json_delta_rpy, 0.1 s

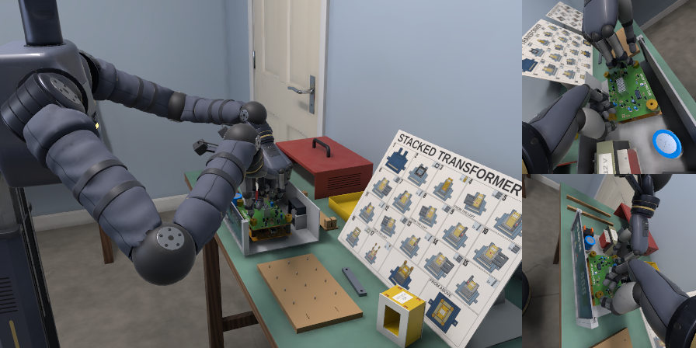R 459 -101 919, 0 0 -100, 52 86 0, 20, tips 15 29 124, 24 64 125, 6 64 125, -10 40 66, -21 39 59. L 533 15 889, 0 0 -100, -33 94 0, 8, tips 13 -33 124, 24 -57 125, 6 -55 125, -10 -42 56, -22 -42 51. Base. Camera 244 -1077 1397, 22 90 -37, 97 -24 -2

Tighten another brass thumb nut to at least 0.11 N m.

{"left": {"position": {"x": 0.0, "y": -0.1, "z": 1.0}, "rotation": {"roll": 0.0, "pitch": 0.0, "yaw": -0.5}, "grip": 0.00, "thumb": {"thumb_x": 2.0, "thumb_y": 10.1, "thumb_z": 4.0}, "index": {"index_x": 0.9, "index_y": -5.0, "index_z": 2.0}, "middle": {"middle_x": 0.0, "middle_y": -3.0, "middle_z": 2.0}}}
